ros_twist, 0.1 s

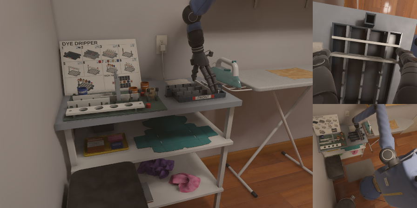R -26 -963 54, -26 3 -96, 2 100 2, 152, tips 0 -100 172, 15 90 177, -15 103 171. Base. Camera 619 -34 402, -34 -86 -39, -93 37 0

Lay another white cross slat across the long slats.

twist: {linear: {x: 0.001, y: -0.003, z: -0.024}, angular: {x: 0.00, y: 0.00, z: 0.00}}
gripper: {position: 0.152}
thumb: {thumb_x: 0.000, thumb_y: -0.027, thumb_z: -0.011}
index: {index_x: 0.000, index_y: 0.020, index_z: -0.009}
middle: {middle_x: 0.000, middle_y: 0.017, middle_z: -0.006}
cmd_vel: {linear: {x: 0.000, y: 0.000}, angular: {z: 0.00}}
